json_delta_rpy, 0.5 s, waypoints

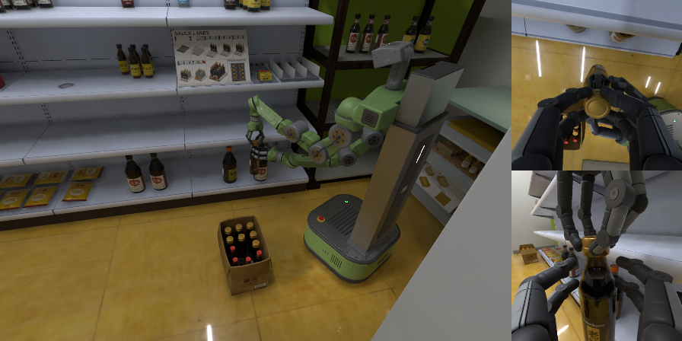R 628 255 554, 92 40 1, 40 -92 0, 56, tips 18 -36 147, 18 36 146, -18 36 146, -18 -36 146. L 640 261 601, -1 0 -100, -34 -94 0, 10, tips 20 12 143, 18 -14 145, -18 -16 145, -18 18 146. Base. Camera -497 1189 1489, 61 -51 -60, -62 -78 3

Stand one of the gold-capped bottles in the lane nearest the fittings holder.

{"right": {"position": {"x": 5.5, "y": 2.7, "z": -0.4}, "rotation": {"roll": -0.1, "pitch": 0.2, "yaw": 0.1}, "grip": 0.45, "thumb": {"thumb_x": 0.0, "thumb_y": -0.4, "thumb_z": 0.0}, "index": {"index_x": 0.0, "index_y": 0.8, "index_z": 0.0}, "middle": {"middle_x": 0.0, "middle_y": 0.5, "middle_z": 0.0}, "ring": {"ring_x": 0.0, "ring_y": -0.4, "ring_z": -0.1}}, "left": {"position": {"x": -0.3, "y": -0.2, "z": 3.3}, "grip": 0.00, "thumb": {"thumb_x": -1.8, "thumb_y": -25.1, "thumb_z": -15.6}, "index": {"index_x": 0.0, "index_y": 40.5, "index_z": -28.8}, "middle": {"middle_x": 0.0, "middle_y": 41.5, "middle_z": -28.9}, "ring": {"ring_x": 0.0, "ring_y": -44.1, "ring_z": -29.9}}}
